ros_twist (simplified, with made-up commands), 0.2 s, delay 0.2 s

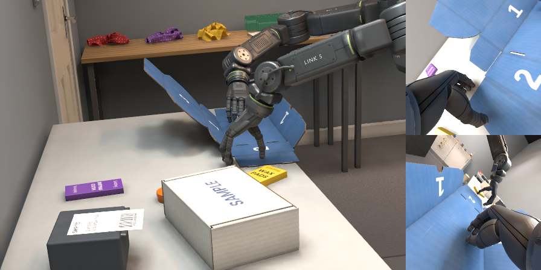R 573 -30 818, 11 23 -97, 8 97 24, 7, tips 10 29 105, 17 49 105, 3 49 105, -10 50 102, -23 51 92. L 615 237 817, -13 4 -99, -95 29 14, 61, tips 12 -2 104, 18 -76 105, 3 -76 105, -11 -77 102, -23 -78 91. Base. Camera 830 1513 1270, -9 -95 -29, -99 11 -7

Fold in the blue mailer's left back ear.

right_twist: {linear: {x: -0.019, y: 0.006, z: 0.002}, angular: {x: 0.00, y: 0.00, z: 0.14}}
right_gripper: {position: 0.010}
right_thumb: {thumb_x: 0.000, thumb_y: 0.000, thumb_z: 0.000}
right_index: {index_x: 0.000, index_y: 0.000, index_z: 0.000}
right_middle: {middle_x: 0.000, middle_y: 0.000, middle_z: 0.000}
right_ring: {ring_x: 0.000, ring_y: 0.000, ring_z: 0.000}
right_little: {little_x: 0.000, little_y: 0.000, little_z: 0.000}
left_twist: {linear: {x: -0.020, y: 0.001, z: -0.005}, angular: {x: 0.00, y: 0.00, z: 0.00}}
left_gripper: {position: 0.062}
left_thumb: {thumb_x: 0.000, thumb_y: 0.000, thumb_z: 0.000}
left_index: {index_x: 0.000, index_y: 0.000, index_z: 0.000}
left_middle: {middle_x: 0.000, middle_y: -0.007, middle_z: -0.001}
left_ring: {ring_x: 0.000, ring_y: 0.000, ring_z: 0.000}
left_little: {little_x: 0.000, little_y: 0.000, little_z: 0.000}
cmd_vel: {linear: {x: 0.000, y: 0.000}, angular: {z: 0.00}}
